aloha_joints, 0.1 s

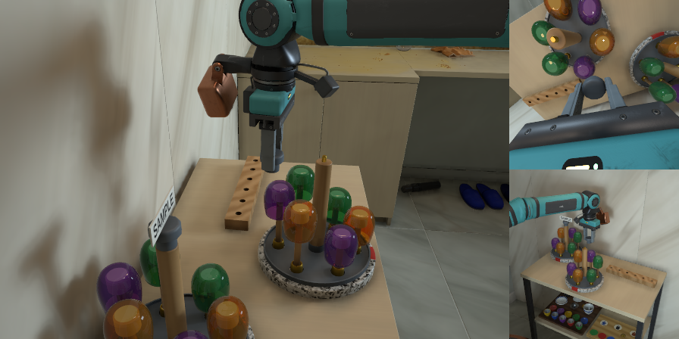R joints 24 1 94 0 84 -11, 619 -254 1003, 0 0 -100, 23 97 0, 38. Camera 620 371 1316, 4 -88 -47, -100 -4 0
[0.427, 0.024, 1.637, 0.000, 1.473, -0.199, 0.35]

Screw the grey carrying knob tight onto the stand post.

[0.478, -0.037, 1.632, 0.001, 1.548, -0.441, 0.32]
